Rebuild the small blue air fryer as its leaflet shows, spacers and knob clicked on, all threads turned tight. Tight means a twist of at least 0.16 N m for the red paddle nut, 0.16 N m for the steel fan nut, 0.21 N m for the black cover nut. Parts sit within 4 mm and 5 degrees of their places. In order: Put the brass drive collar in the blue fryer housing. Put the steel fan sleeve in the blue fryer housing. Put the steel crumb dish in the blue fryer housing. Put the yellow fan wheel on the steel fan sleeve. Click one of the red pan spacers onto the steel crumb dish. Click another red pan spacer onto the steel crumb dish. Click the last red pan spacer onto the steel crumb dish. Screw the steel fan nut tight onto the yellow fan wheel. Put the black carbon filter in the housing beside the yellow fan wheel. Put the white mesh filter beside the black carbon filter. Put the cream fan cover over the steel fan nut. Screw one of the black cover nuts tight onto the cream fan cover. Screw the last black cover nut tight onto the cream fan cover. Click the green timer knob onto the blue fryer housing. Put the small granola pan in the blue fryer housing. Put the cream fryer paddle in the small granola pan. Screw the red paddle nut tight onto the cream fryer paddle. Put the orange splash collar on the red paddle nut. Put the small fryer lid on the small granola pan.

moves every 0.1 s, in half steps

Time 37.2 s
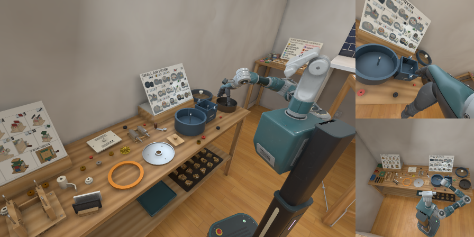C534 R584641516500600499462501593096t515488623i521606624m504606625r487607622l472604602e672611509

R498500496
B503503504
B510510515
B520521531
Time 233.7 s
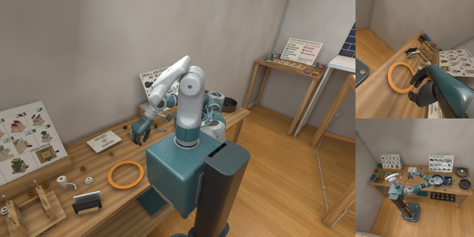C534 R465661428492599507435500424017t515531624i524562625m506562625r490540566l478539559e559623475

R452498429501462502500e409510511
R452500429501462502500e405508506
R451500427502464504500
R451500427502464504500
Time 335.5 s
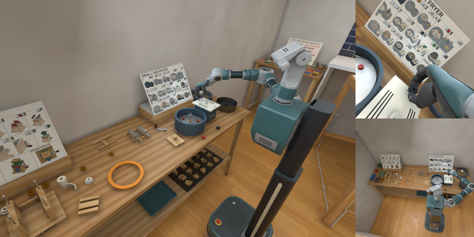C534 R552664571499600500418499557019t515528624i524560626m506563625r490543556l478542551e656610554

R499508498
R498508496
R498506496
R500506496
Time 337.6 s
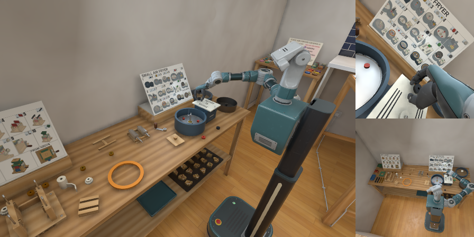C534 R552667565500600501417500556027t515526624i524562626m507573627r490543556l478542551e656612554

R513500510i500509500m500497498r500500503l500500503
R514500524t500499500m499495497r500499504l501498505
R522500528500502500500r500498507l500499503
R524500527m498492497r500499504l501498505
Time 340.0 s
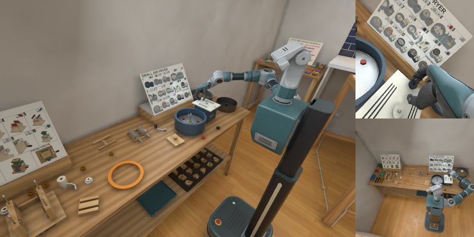C534 R556668570500600500417499556037t515523624i525577626m507573626r490540566l479539560e660612554

R525500518i498492499
R485500521i498489498m499500500
R445500520i498488498m500504501
R445500503i499496499
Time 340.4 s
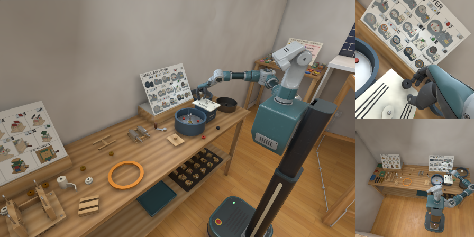C534 R554668575500600500418500557030t515523624i523569625m506568625r490540566l479539560e657612554

R474500485i500501501
R492496475i501503501
R489498472t505503500
R479498476t506503500
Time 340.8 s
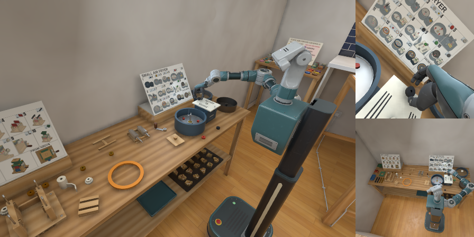C534 R550668572500600500418500557036t511519624i524570625m506570625r490540566l479539560e653612554

R480498478t507505500
R507498463t506508500
R537500448t503508500e541492501
R540498471t499502500e537492500
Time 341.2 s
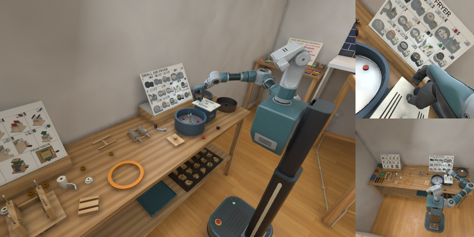C534 R551668565500600501418500557031t517525624i524570625m506570625r490540566l479539560e654612554

R522496506t498499500
R514500524t498498500
R518502529m499494499
R524502527t499499500m499492498
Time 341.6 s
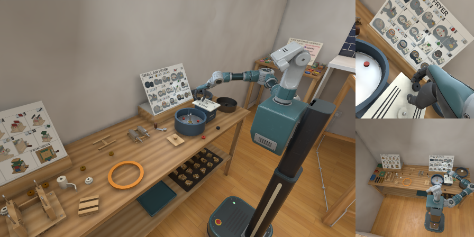C534 R554668567500600500417499556036t516524625i524571625m507577627r490540566l479539560e658612554

R522500523m499490498
R528500521m499490498
R524502516i498492499m499493498
R487502520i497489498m500501500
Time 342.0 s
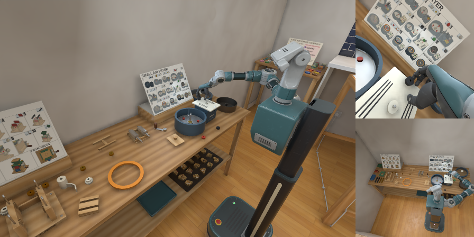C534 R559668573500600501418499557035t515523625i525578626m506567624r490540566l479539560e662612554

R445500520i498488498m501503501
R446498505i499495499m501504501
R474500485i501501501
R492498475i501503501
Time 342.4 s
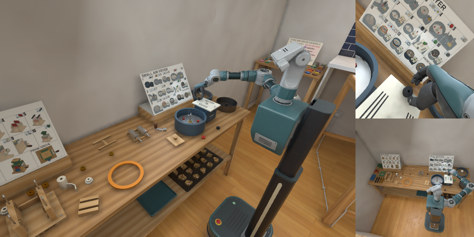C534 R551668575501600500418500557034t511521624i523568625m507570625r490540566l479539560e654613554

R489498472t505503500
R478498477t506503500
R478498479t507505500i500501500e480496499
R507498463t506508499e511490500
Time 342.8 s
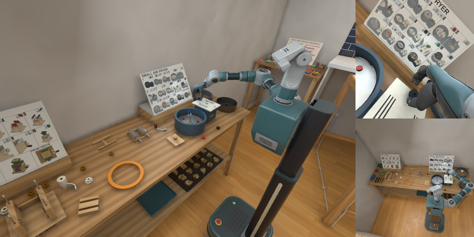C534 R548668570500600500418500557038t515518625i524570625m507570625r490540566l479539560e651612554

R540498449t504508499
R542500470t499502499
R522498506t498499500
R512502525t497498500
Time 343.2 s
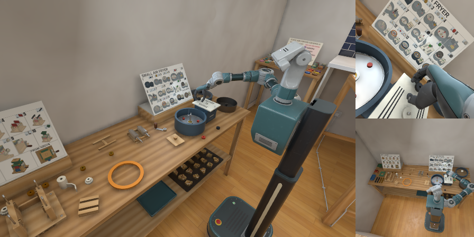C534 R553667564499600501417499556034t517525624i524571625m508576626r490540566l479539560e656612554

R518502527m498493499
R523502525m498492498
R523500525m498490498
R528500521m499490497
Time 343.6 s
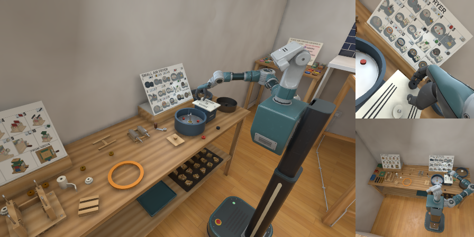C534 R556668570500600500417499556037t515523624i525577626m506572625r490540566l479539560e660612554

R524500516i498492499m500493498
R484500519i498489498m500501500
R444500521i499488498m501504501
R446500505i500495499
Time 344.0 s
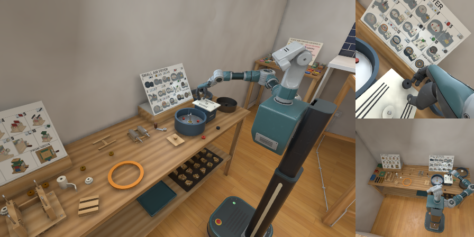C534 R554668575500600500418500557031t515523624i523569625m506568624r490540566l479539560e656613554

R477500486i500501501
R492498475i500503501e496496500
R489498472t505502501e491492499
R479498476t506503500
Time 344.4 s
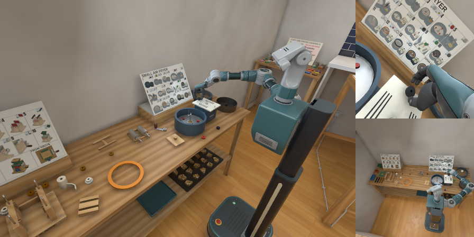C534 R550668572500600500418500557036t511519624i523570625m507570625r490540566l479539560e653612554

R475498482t507505500i500501500
R481498490t506508499
Rt504509499
Rt501506499
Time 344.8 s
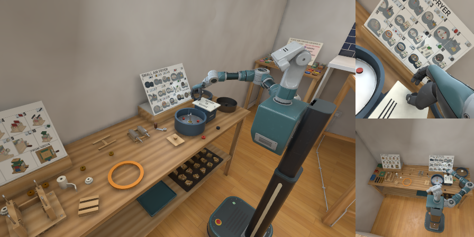C534 R546668570500600500418500557033t518523624i523571625m507570625r490540566l479539560e649612554

Rt499504500
Rt498503500
Rt497502500
R515500483t496501500
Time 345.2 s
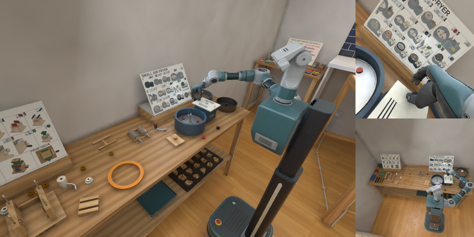C534 R547668570500600500418500557031t519525624i523571625m507570625r490540566l479539560e650612554

R538500456t495500500
R545500456t496499500
R527498487t499497500
R513500516
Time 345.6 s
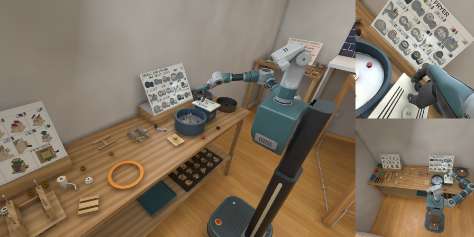C534 R553668564499600501417499557034t514525624i523571625m508577626r490540566l479539560e657612554

R515502526m498492499
R521500526m498491499
R522500523m498490498
R524500523m499489497
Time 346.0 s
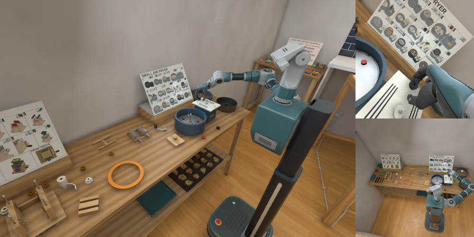C534 R555668570499600500417499556037t515523624i525577626m506574626r490540566l479539560e659612554

R529500518i499493499m500491497
R507500517i498490499m500498499e500498500
R461500520i499488498m501503501e453494502
R438498512i499491499m501505502
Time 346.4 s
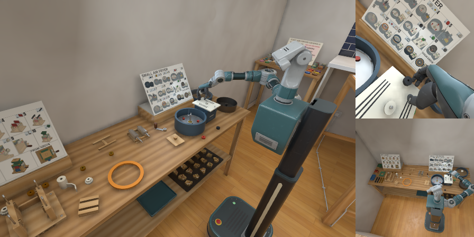C534 R556668575500600500418500557030t515523624i523570625m506567624r490540566l479539560e659612554

R459500495i500498500
R487500479i500503501
R491498473t504503500
R482498473
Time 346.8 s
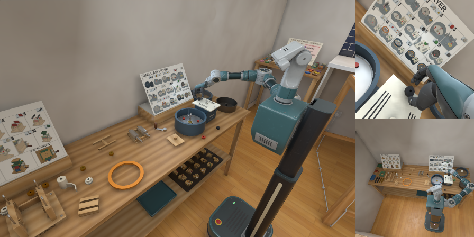C534 R551668573500600500418500557035t511520624i523569625m507571626r490540566l479539560e653612554

R476498477t506504500
R490500470t507506500
R524500452t506509499
R543498457t502505499
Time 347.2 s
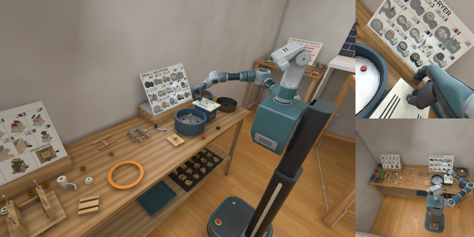C534 R549668566500600500418500557032t517523625i523570626m507571626r490540566l479539560e653612554

R530496490t499500500
R514498518t497498500
R516500528m498493498
R521500526m498492498e519494499
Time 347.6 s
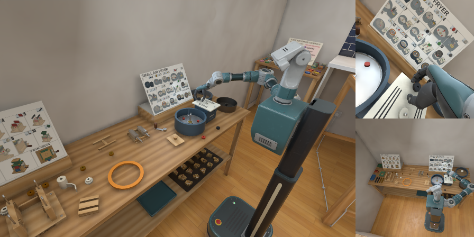C534 R553668567500600500417499556036t516524624i523570626m508577627r490540566l479539560e658612554

R523500525m498490497
R524500523m499489496
R529500518i499494499m499491497
R507500517i499490498m500498499
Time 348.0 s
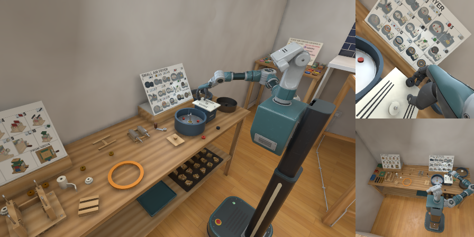C534 R558668572500600500418499557035t515523624i524579626m506567623r490540566l479539560e662612554

R461500522i499488498m500503501
R441500513i499491498m501505502
R461500494i500499500
R487500479i500503501
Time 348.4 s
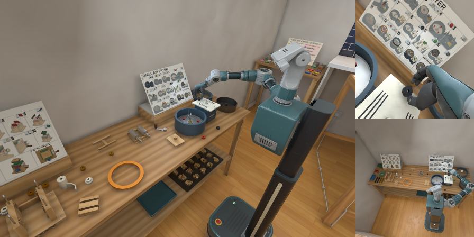C534 R551668575500600500418500557033t512521624i523567624m506570625r490540566l479539560e654612554

R491498473
R482500473t505503500
R475498480t506504500
R491498471t507506500
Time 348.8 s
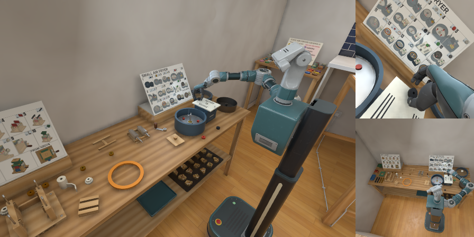C534 R548668571500600500418500557039t513517625i523570625m506571625r490540566l479539560e651612554

R525500451t506509500e530492501
R543500457t502505500
R530498490t499500500
R514500518t497498500
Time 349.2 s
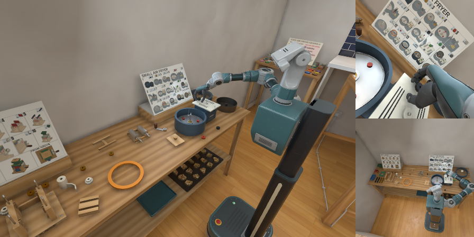C534 R553668564499600501417499556034t518525625i523570625m507577627r490540566l479539560e656611554

R515500526m499493499
R521500526m498492498
R523500525m498490498
R524500523m498489497
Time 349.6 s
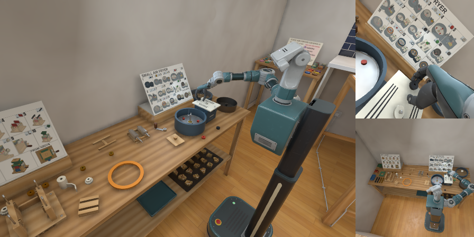C534 R555668570499600500417499556037t515523625i525576626m506574626r490540566l479539560e659612554

R529500518i499494499m500491497
R508500519i498490499m500498499
R461500522i498488498m501503501
R441500513i499491499m501505502
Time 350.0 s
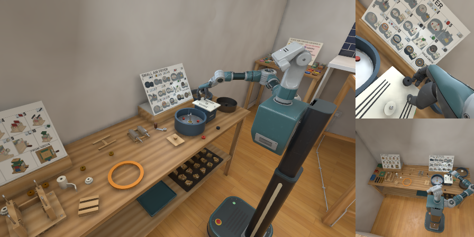C534 R556668575500600500418500557031t515523625i523570625m506567624r490540566l479539560e659612554

R460500492i500499500
R487498479i501503501
R491496473e491492499
R483498474t505503500
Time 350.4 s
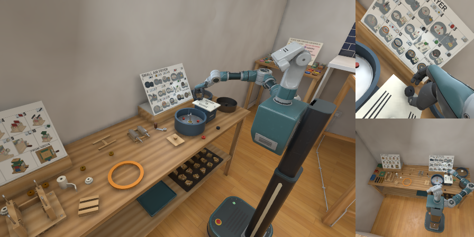C534 R551668573500600500418500557036t511520625i524570626m507571625r490540566l479539560e653612554

R477498479t506504500
R491498471t507506499
R524498452t506509499
R540498456t502505499
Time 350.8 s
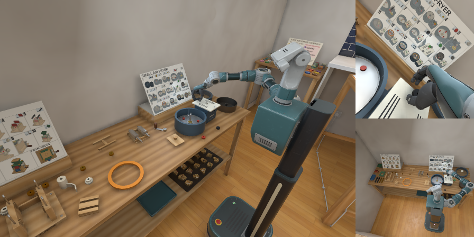C534 R549669566500600500418500557032t517524624i524570626m507571625r490540566l479539560e653611554

R530496490t499500500
R516498517t497498500
R515502526m498493498
R521502526m498492498
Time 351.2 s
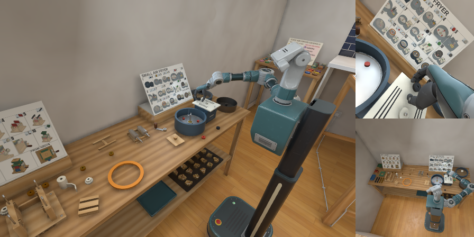C534 R553668567500600501417499556036t516524624i524570626m508577627r490540566l479539560e657612554

R523500525m498490497
R524500523m499489497
R529502518m499491497
R508502519i498491498m500498499
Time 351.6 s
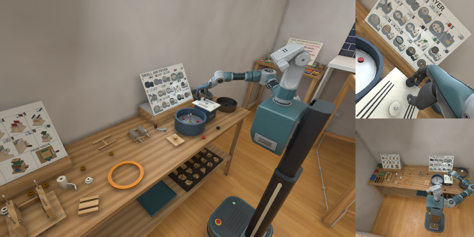C534 R558668572500600501418499557035t515523624i525579627m506567624r490540566l479539560e662612554

R461500522i498488498m501503501e453496502
R441500513i498490498m501504502e438492501
R461500494i499498500m501504502e461498501
R487500479i500502501m500502501e489502500
